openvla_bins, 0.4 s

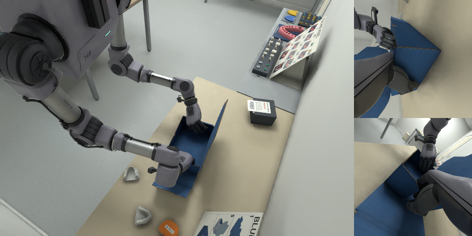R 21 214 990, 17 55 81, 34 -81 48, 20, tips 15 30 124, 22 65 125, 5 64 125, -12 65 122, -32 64 109. L 119 57 1125, 60 63 49, 31 -75 58, 3, tips 14 -37 124, 21 -54 124, 5 -55 124, -12 -56 120, -30 -56 109. Base. Camera 944, 3 -61 -79

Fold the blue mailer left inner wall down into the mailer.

145 133 125 117 164 109 57 128 127 128 128 129 128 128 129 128 128 129 128 127 130 128 128 128 128 128 128 128 0 128 128 128 128 128 128 128 128 128 128 128 128 128 128 128 128 128 128
